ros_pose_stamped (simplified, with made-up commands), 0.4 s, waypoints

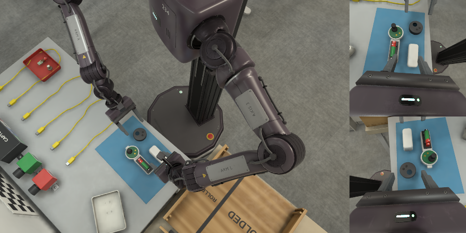R 354 114 910, -17 62 -77, 97 26 0, 73. L 333 297 921, 17 -62 -77, -97 -26 0, 56. Base. Camera 411 540 2033, -19 -31 -93, -86 51 1
right_pose: {position: {x: 0.3540, y: 0.1141, z: 0.9102}, orientation: {x: -0.573, y: -0.746, z: -0.207, w: 0.270}}
right_gripper: {position: 0.0734}
left_pose: {position: {x: 0.3329, y: 0.2969, z: 0.9208}, orientation: {x: 0.745, y: -0.573, z: 0.272, w: 0.208}}
left_gripper: {position: 0.0560}
base: {forward: 0.0000, left: 0.0000, turn_left: 0.000}

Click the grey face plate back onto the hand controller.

right_pose: {position: {x: 0.3545, y: 0.1141, z: 0.9101}, orientation: {x: -0.573, y: -0.746, z: -0.207, w: 0.270}}
left_pose: {position: {x: 0.3151, y: 0.2948, z: 0.9105}, orientation: {x: 0.743, y: -0.576, z: 0.271, w: 0.209}}
base: {forward: -0.0001, left: 0.0001, turn_left: 0.000}
